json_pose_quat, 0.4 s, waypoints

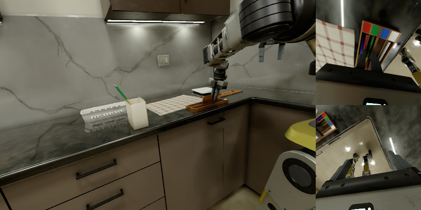R 420 -235 1097, 0 0 -100, 0 -100 0, 110. L 570 13 884, 13 19 -97, -95 -27 -18, 15. Camera -257 542 1139, 95 -18 -27, -21 -97 -11
{"right": {"position": [0.420, -0.235, 1.097], "rotation": [0.000, -1.000, 0.000, 0.000], "gripper": 0.110}, "left": {"position": [0.570, 0.013, 0.884], "rotation": [0.115, -0.797, 0.593, 0.005], "gripper": 0.015}}

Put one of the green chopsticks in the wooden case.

{"left": {"position": [0.569, 0.022, 0.932], "rotation": [0.111, -0.807, 0.580, -0.003]}}
